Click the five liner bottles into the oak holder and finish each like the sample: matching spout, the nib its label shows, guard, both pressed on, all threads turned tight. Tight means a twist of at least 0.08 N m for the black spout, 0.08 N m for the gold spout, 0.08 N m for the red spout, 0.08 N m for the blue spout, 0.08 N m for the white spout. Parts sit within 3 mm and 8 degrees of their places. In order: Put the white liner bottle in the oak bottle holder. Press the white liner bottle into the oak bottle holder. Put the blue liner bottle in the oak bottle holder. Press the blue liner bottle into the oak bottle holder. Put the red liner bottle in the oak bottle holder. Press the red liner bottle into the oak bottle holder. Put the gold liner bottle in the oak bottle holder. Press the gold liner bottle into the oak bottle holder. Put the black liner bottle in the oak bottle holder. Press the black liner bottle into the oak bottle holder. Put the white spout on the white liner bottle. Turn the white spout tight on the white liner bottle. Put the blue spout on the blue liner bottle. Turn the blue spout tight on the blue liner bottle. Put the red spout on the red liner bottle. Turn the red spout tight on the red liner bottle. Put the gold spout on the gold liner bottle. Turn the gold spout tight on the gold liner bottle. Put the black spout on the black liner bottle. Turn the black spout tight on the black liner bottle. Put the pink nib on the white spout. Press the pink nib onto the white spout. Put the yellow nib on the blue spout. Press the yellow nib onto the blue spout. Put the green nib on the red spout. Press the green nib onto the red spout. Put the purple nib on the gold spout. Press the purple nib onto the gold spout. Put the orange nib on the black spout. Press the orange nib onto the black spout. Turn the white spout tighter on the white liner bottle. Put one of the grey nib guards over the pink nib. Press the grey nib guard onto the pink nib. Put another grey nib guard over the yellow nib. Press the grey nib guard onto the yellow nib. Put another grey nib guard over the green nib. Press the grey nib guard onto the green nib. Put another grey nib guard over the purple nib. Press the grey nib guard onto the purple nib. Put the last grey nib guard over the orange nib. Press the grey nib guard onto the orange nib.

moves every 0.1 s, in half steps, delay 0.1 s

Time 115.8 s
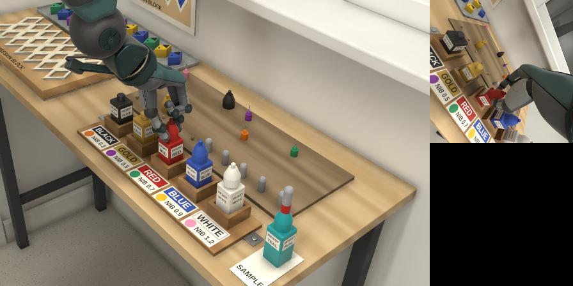C536 R488631440520597485560500580008t515530624i519564626m506544570e440496406

R502500498514528514500t503526490m500500497
R507498495528556529500
R507498491542572533500t507527490m500500497
R506498489548580530500
R502500486555580525500i505473489m500500497
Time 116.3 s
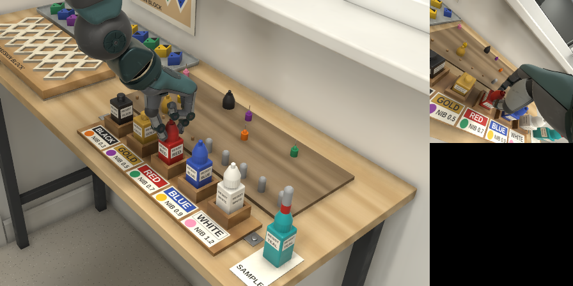C536 R488631440496599511591499542008t511530624i515563625m507544565e442496404

R500502484560576517500
R498504484563568510500t512527490m500501498
R496506485560556503500
R497504491538532500500t515525490
hold
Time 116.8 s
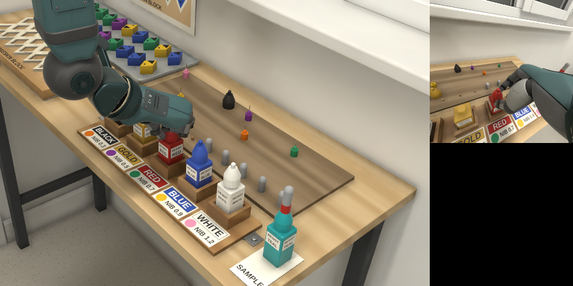C536 R487631439507581558599500488006t507534622i516564626m507545563e446503404

hold
R502500498t517523491
Rt513517495i503479492
Rt505506499i501492498
R502498498t500499500i500501500
Rt500497500i499503500
R502498498t501495500i500504500
R502498498t505490501i499507499m500499505
R502494500t508489502i499505499m500499506
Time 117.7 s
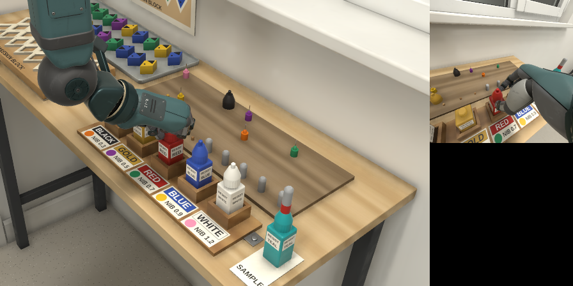C536 R488631439507581558599500488012t507529622i516569626m507545563e447503404

R501474504t507493502i499502500m500500506
R498458512498496500500t504498501m500500506
R497464530492488499500m500500505
R498486550486478498500m500499504
R500506579478468497500m500500502
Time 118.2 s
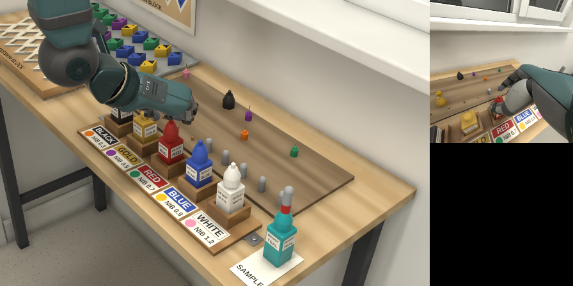C536 R487624443504583555600499494021t514521624i515572626m507544573e442496405

R499520599472460496500
R495526609471454493500
R495526613471454493500
R493526610473456494500
R492526602477458492500
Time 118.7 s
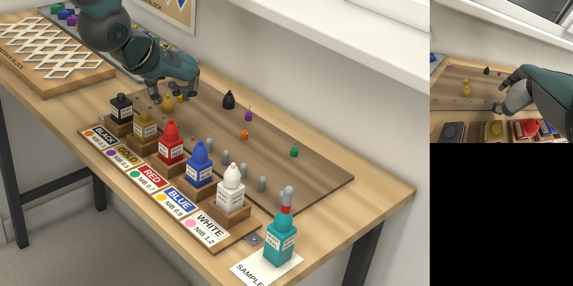C536 R487630469491595531594498533021t514522624i515572626m507544574e438504417

R494528580483468493500
R496526554488478496500
R498516526494490499500
hold
hold
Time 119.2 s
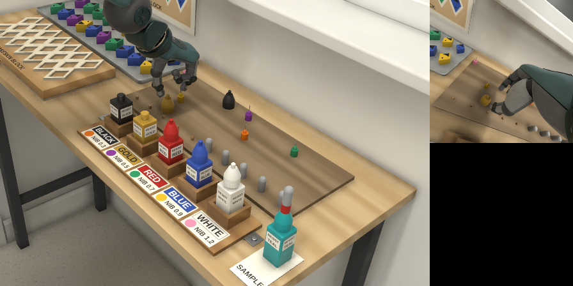C536 R486637484489598517585500553021t514522624i515572626m507544574e437511423

hold
R495522509500498500500
R489544517500496500500
R490552515
R495548507t501504500i500493499
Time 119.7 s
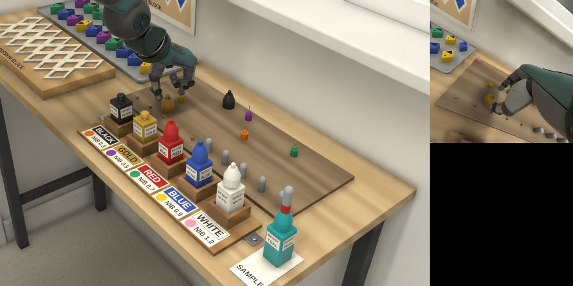C536 R484642486489598517584500554021t514522624i515572626m507544574e437517426

R498530502
R500512502i500494500
Rt500503500i500496500
Rt500503500i500496500
Rt500503500i500495500
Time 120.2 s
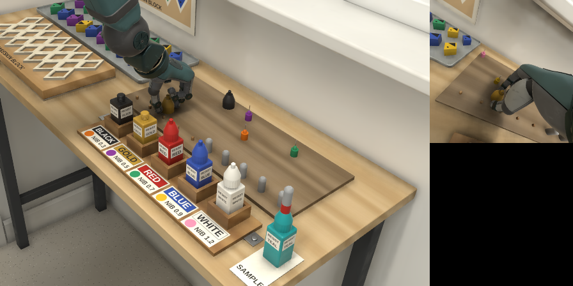C536 R484648487489598517584500554013t515526624i515565625m507544574e438521427

Rt500501500i500497499
R498496498t500505499i501494498m500500498
R499474496t500507498i501493497m500500497
R498450490t501509498i501493498m500500497
R492436471500502500500m500500497
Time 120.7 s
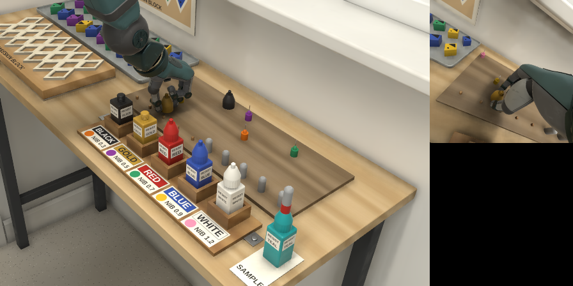C536 R484644486489598517584500554012t515526624i515562625m507544572e437516425

R488434450500504500500m500500497
R483440427500508500500m500500497
R479450410500510500500
R476462405498510502500m500500497
R477472410498510502500
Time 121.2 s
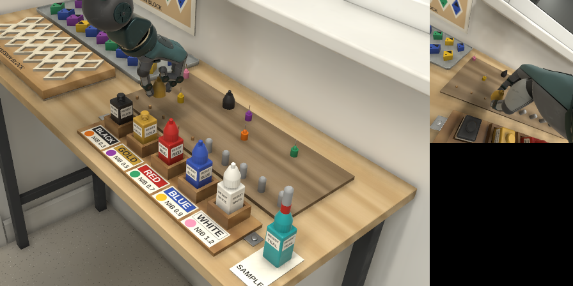C536 R479629469490598518587499549011t515527624i515563625m507544568e434497415

R483486427498508500500
R490496448500506500500m500500497
R494500473
hold
R500502498498500502500m500501499
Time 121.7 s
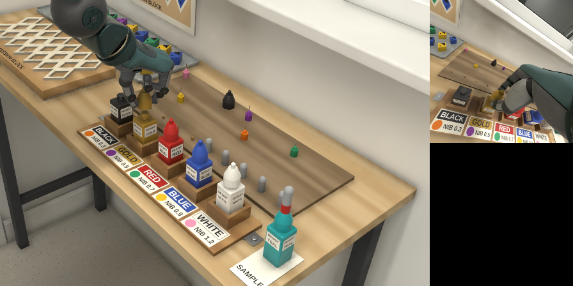C536 R476626455491598518590500544011t515527624i515563625m507544564e434492410

hold
hold
hold
hold
R500508500502502500500
R502518500502504502500
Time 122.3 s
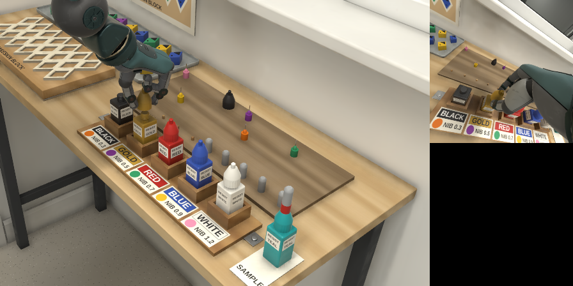C536 R476626455491598518590501544012t515527624i515563625m507545563e434493410

R502518500502504502500
R500512500504506501500
R499508496516520504500
R499504494529536509500
R499504492539542508500
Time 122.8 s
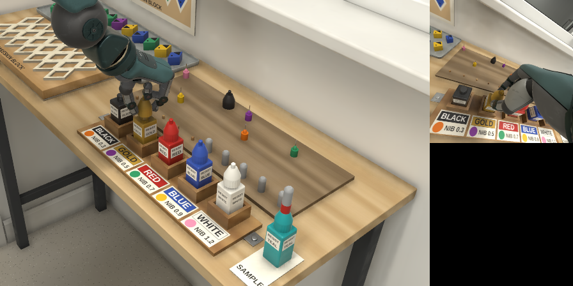C536 R476630455490596527594500533012t515527624i515563625m507545563e436496411

R497506491545544507500
R497506491556544507500
R498508490558540503500t501505499i501494499
R497504493538524502500t500502500i500498500
R498500498516510500500t500499500i500501500
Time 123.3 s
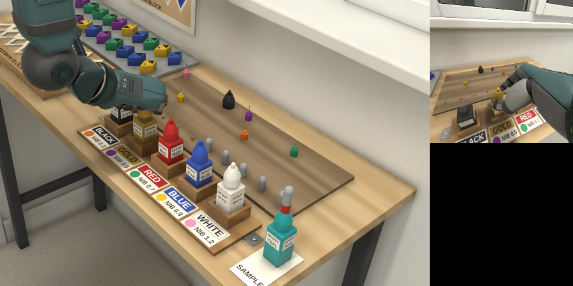C536 R476630454503573568600500496012t515527624i515563625m507545563e442506414

R500500500t500496500i500503500
Rt501494500i500504500
Ri500507500m500498503
Rt501498500i500505500m500499506
Rm499501507
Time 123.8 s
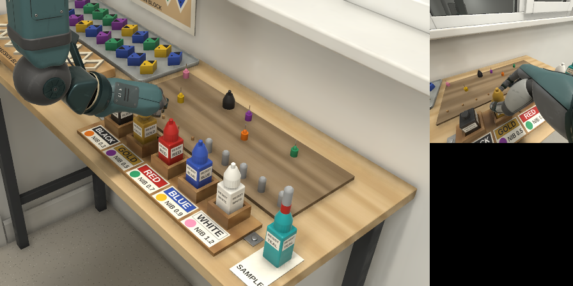C536 R476630454505571571600500494020t515522624i515570626m507544565e442507415

Rm499500506
Rm500500505
Rm500500502
Rm500500502
Rm500500502
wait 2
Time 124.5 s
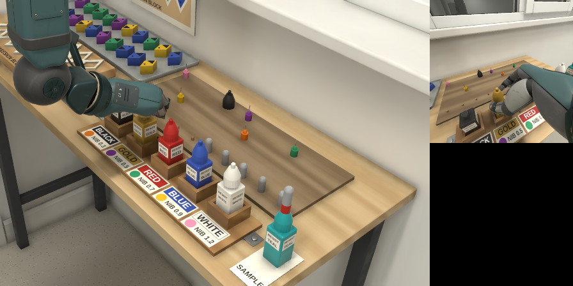C536 R476630454505571571600500494021t515522624i515572626m506544574e442507415

R516500517480488499500
R534500529462476496500
R540498528456472497500
R540496516458472500500
R536496502458470500500t498507500
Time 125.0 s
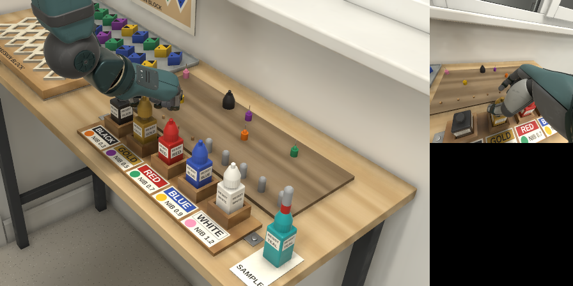C536 R482631459494588547599500513032t520511625i515572626m506544574e440501413

R528496488460468500500t495514500
R513496480461466502500t491520499
R499496482463462502500t483527499
R484496500465456505500t482535498
R464504521465450507500t493526496
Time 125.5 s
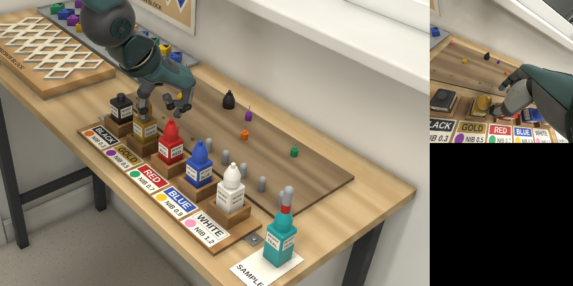C536 R483631452484598510590511542017t514526624i515572626m506544574e438497410

R456506538465446507500t500501500
R465504545471448506500t503491502
R485504546481466505500t510488503
R505502545494486501500t515496501
R526500530500500500500t511505500
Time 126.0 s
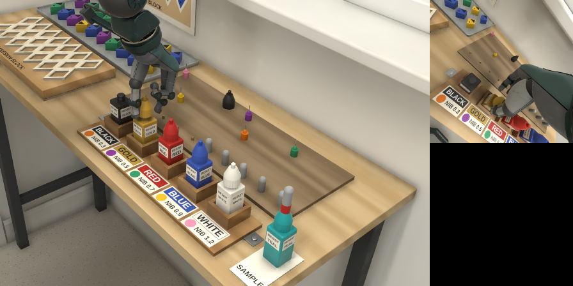C536 R477633461482597482569526567029t515514625i515572626m506544574e435500416

R539498508502506500500t506508499
R539500486502508500500t501507499
R529502472500508500500t496506499
R510502463500506500500t494501500
R492504458500504500500t492496501
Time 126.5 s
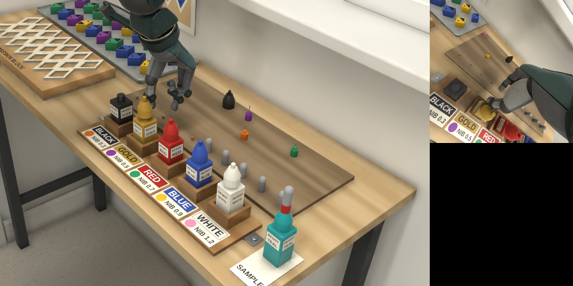C536 R484632459481597483573526564012t525531623i515572626m506544574e438501414

R472506469t490491502
R458506485500498500500t490487502
R456506507500494500500t496484503
R468504525500492500500t503487502
R491502533t506494501
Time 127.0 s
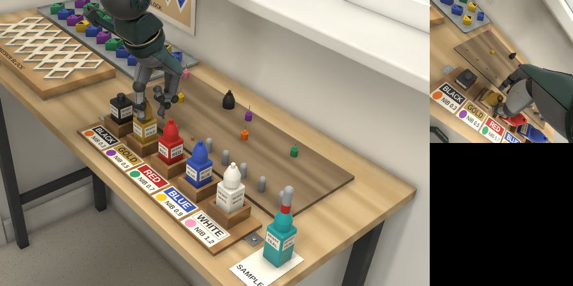C536 R476632458481596482570526566026t509517624i515572626m506544574e436499415

R509502532502498500500t506499500
R525500522t505503500
R535500511502504498500t503508500
R538500492502508500500t498512499
R532500475500508500500t493513499
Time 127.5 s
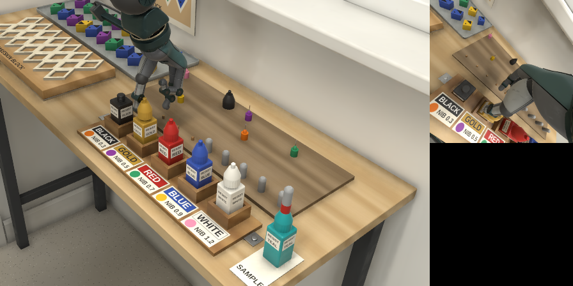C536 R482633462481597483572526565027t527515625i515572626m506544574e437502416

R514502464500506500500t487510499
R496504457
R475506468t485495501
R462504486500496500500t491491501
R462502508500492500500t495491501
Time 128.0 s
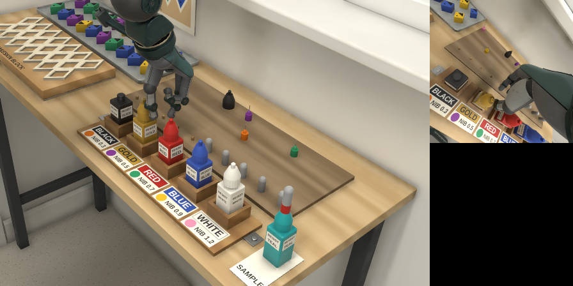C536 R480633455480597483573526563015t508528623i515572626m506544574e437499413

R470502524500492500500t501492501
R487502534500494500500t505495501
R504500537500496500500t508500501
R524500528t509506501
R536498518503500496500t508512500
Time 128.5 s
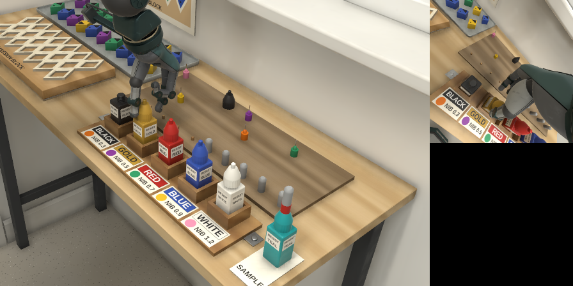C536 R478633462481596481569527567037t511506625i515572626m506544574e436501417

R531496521504486486500t506519500
R525492524506466475500t503527499
R525492506505462466500t499534498
R527492482503464464500t496541497
R512496463502464462500t490545496
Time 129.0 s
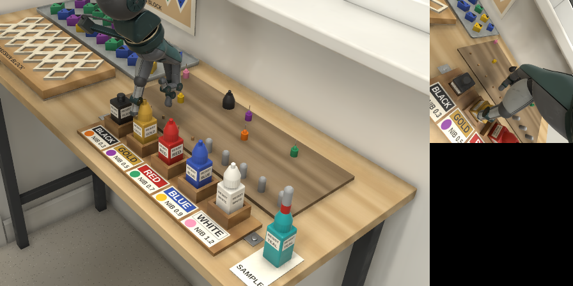C536 R482632461506598481555512583042t537501623i515572626m506544574e436500416

R490500458500462460500t480545494
R466508469500458458500t473540493
R445508488498458461500t488530491
R452502497498472475500t494511496
R476498500t501504499
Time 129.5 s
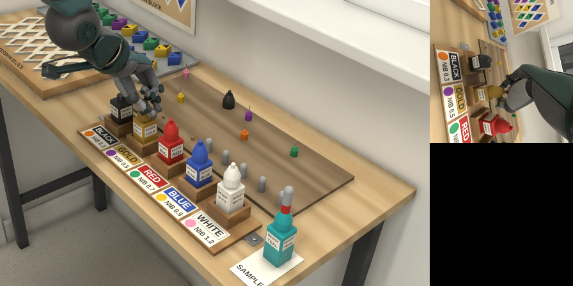C536 R477632454542590489527500596002t505541619i515572626m506544574e434497416

R486502500t504501500
R492502501500498500500t509499501
Rt511498501
R498500498500500500500t511498501
R500502498t513498501
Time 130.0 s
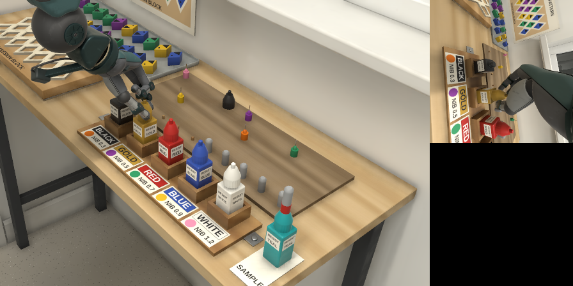C536 R474632454542590489525500597011t510531622i515572626m506544574e433497416

R502502498t511497501
R502500498t509497501
R504498499t505496501
R514494498500504500500t498494501
R525492498t495494501
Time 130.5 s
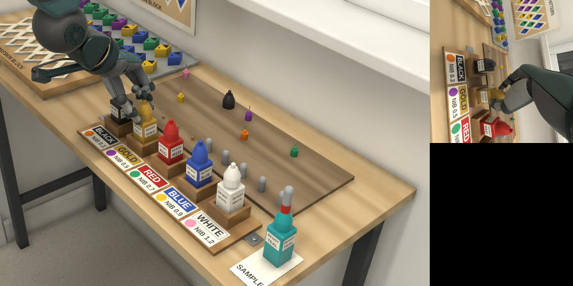C536 R476631454542590489526500596017t521526624i515572626m506544574e433497416

R519494497500504500500t495496501
hold
Rt498499500
hold
hold
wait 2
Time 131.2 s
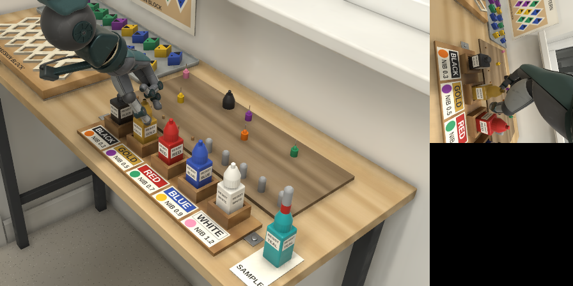C536 R478631454542590488528500596021t515522624i515572626m506544574e434497415

hold
hold
R486506500500498500500
R475510502500496500500
R479508503
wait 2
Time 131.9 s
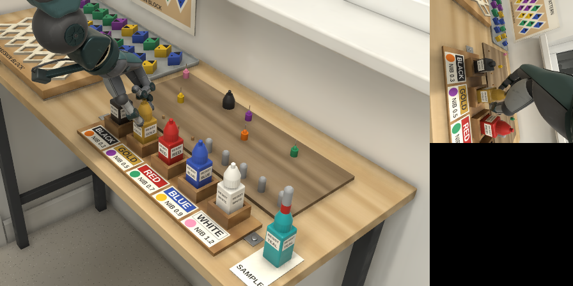C536 R475632454542590489526500597021t515522624i515572626m506544574e433497416

hold
R502500502t500505500i500494500
hold
R502500502t500505500i500494500
R502502502501502504500t500504500i500499500
R504500501507524521500t500504500
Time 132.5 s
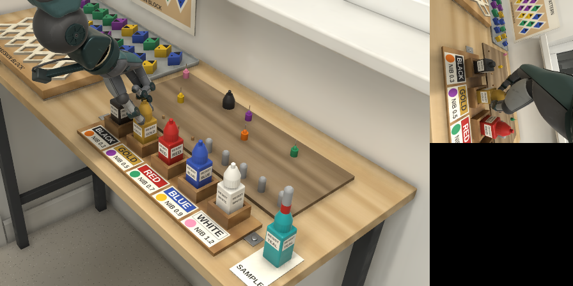C536 R475632455541590489527500596013t515527624i515567626m507544574e433497416

R508498499516548539500t500504500
R512498498525566546500t500499500i500498499
R511500496533576548500t501509498i501487497m500500499
R509500493540580543500t502520493i503478493m500500497
R505500491545580537500t504528489i505472489
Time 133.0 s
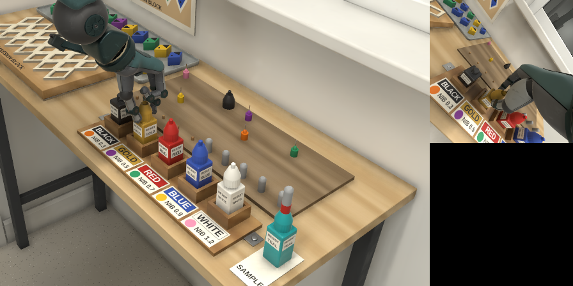C536 R475632455499600503577499564009t514529624i515564625m507544572e435496413

R502502488550576530500i505474489m500500497
R502502488555572523500t504524491i505476491m500500497
R500504488558564517500t504521493i504478492m500500497
R498504488557552511500t505520494i502479493m500500497
R499502494536530503500t507520493i500477491m500500497
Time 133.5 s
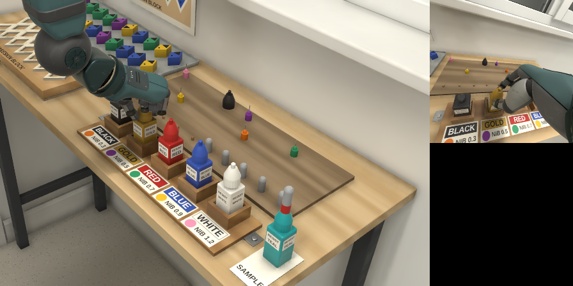C536 R475632454496584554600500508008t511531623i517565626m507544567e440502413

R501502496514510502500t508518495i502480493m500500497
R501500496502502500500t508521493i504477492m500500497
Rt508523492i504475490
R502500498t508526490i504472488m500501498
hold
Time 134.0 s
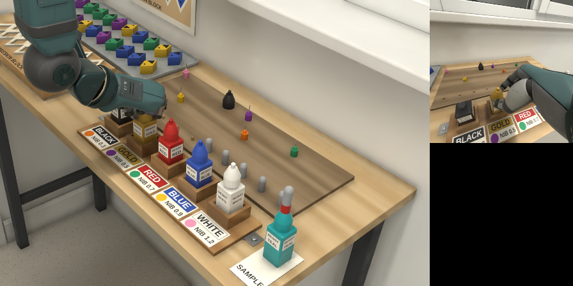C536 R475632454498581559600500503008t512531624i515564625m507544563e441504414

Rt504514496i502486496
R502498498t499500500i499500500m500499501
Rt500498500i500502500
R500498498t500496500i500504500
R500498498t501493500i500507500m500500502
R500496500t503493500m500500506
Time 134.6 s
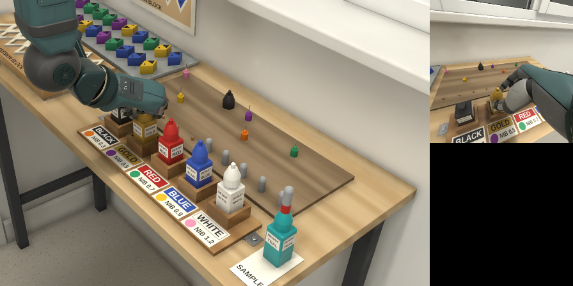C536 R475632454498581559600500503014t512527624i516568626m507544564e441504414

R502498502486490498500t503496501i500503500m500499507
R503498507462468494500m500500506
R504498511443448489500t501500500m499500505
R502496512438434482500
R498496512443424475500
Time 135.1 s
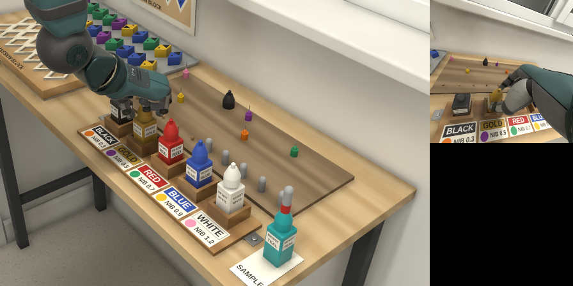C536 R476632454492595531595499531021t515522624i515572626m506543573e437497412

R497498510448420468500
R495498509455420463500
R491500507463426462500
R491502505476446470500t501504500i500494499
R496502501488474484500
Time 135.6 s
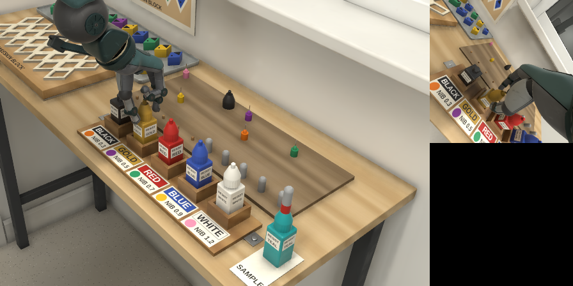C536 R475632455517598490553500585021t515522624i516572626m506543574e434496414

Rt500504500
Rt500504500i500497500
R500500500500500500500i500497500
Rt500503500
Rt500504500i500501500
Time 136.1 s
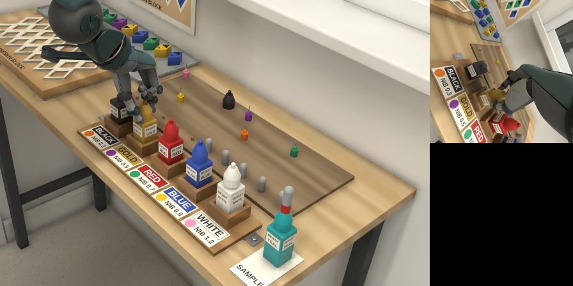C536 R475632455522597488547500588012t515528624i516567625m506543574e434496415

Rt500504499i500496499
Rt501512496i501487496m500500498
Rt501514496i502484496m501500497
Rt501514496i502485496
Rt501515496i502485496m500500497
R500498500507516509500t501516495i502484495m500500497
R504498499518542525500m500500497
R507498495531564535500t503516495m500500497
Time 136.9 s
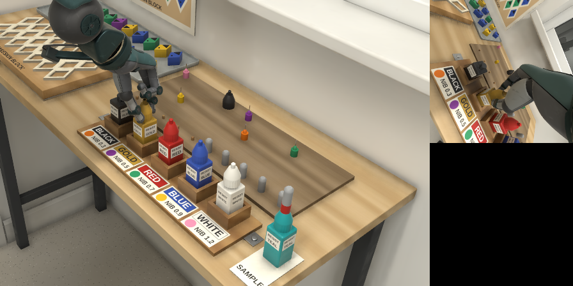C536 R475632455516598490555499584009t514530624i515564625m507543569e434496414

R507498491541578539500t505518494i503483494m500500497
R506500489547580536500t507520494i503482494m500500497
R504502486554578529500t509522493i503479493m500500497
R500504486559572521500t511525491i503477491m500501498
R498506486562564516500t513526490i503475489
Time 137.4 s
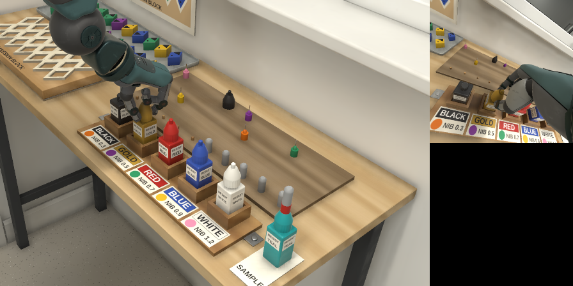C536 R475632454492594532596499529007t507531623i516564625m507543564e438499412

R500506490549544510500t514525491m500501499
R501504496526520504500m500501499
R502502500508506499500
Rt516523492
hold
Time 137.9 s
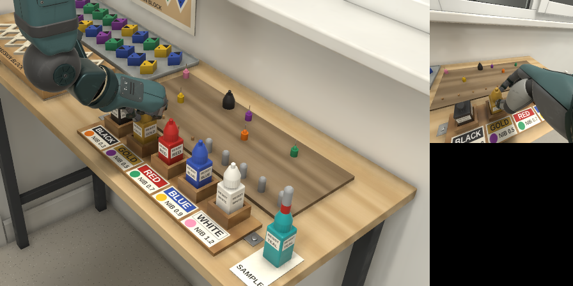C536 R475632453499581559600500502005t507534622i516563625m507545563e441504413

R501500504t508512497i502487496
R501498506t498500499i500501500
Rt498498500i500503500
Rt499495500i500504500
R501498504t503491501i500506500m500499503
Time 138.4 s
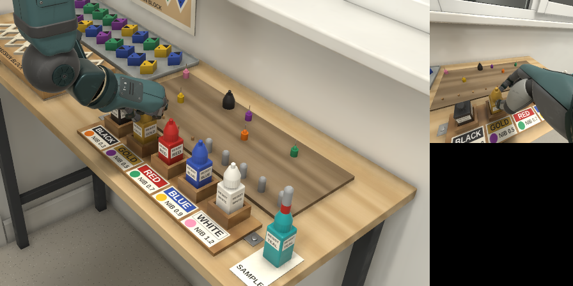C536 R475632453499581559600500502008t506532622i515566625m507545563e441504413

R502496502t508489502i500507501m500499507
R502482500t509491502i500503500m500498507
R500458500t506496501m500499507
R503444505496496499500m500500505
R510444512492494497500t500501500
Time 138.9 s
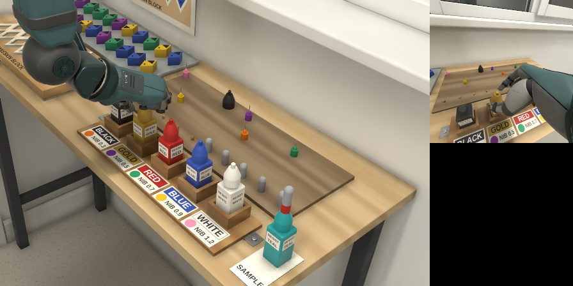C536 R476626454499581559600499503021t515521624i516571625m507543571e437497411

R519460523489488494500
R527482533485484494500
R538504542479478491500m499500501
R550516554474472488500
R557522561470466485500m500500501
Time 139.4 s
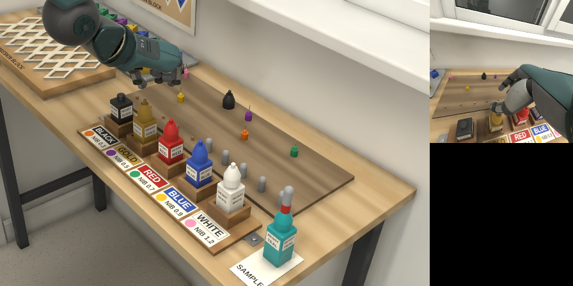C536 R483620461496589546598495518021t515522624i516571625m506543574e436495411

R559524566468462483500
R559526566468462483500
R559526566468462485500
R561526566470462485500
R560526568470460483500
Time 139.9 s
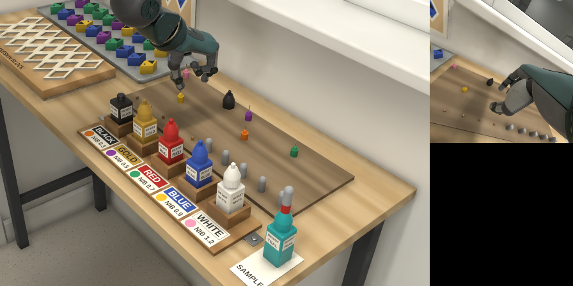C536 R499628478499599516585493553021t515522624i516572625m506543574e440508418

R557526565472460484500
R553526561474462486500
R543524549479470489500
R531524535487478492500
R517520521493488493500
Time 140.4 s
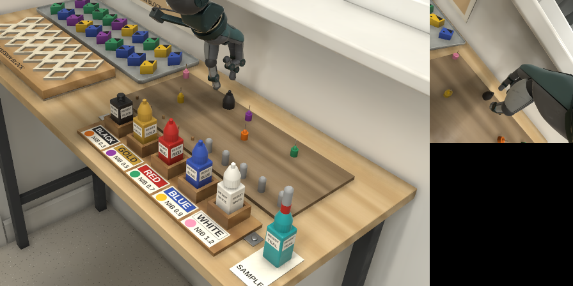C536 R513635493509599494562500578021t515522624i516572625m506543574e443529424

R507510507
hold
hold
R500500500500500500500
hold
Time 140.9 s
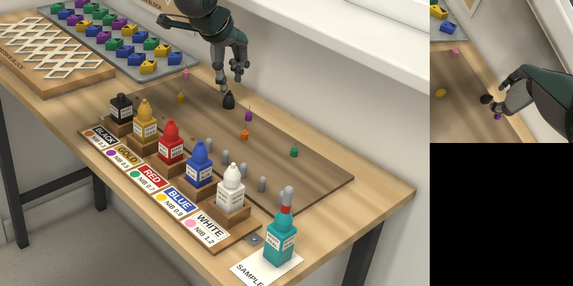C536 R515636494511599492559500581021t515522624i516572625m506543574e444531424

hold
R498522500
R498544502
R500554502
R500546500t500504500i499497500
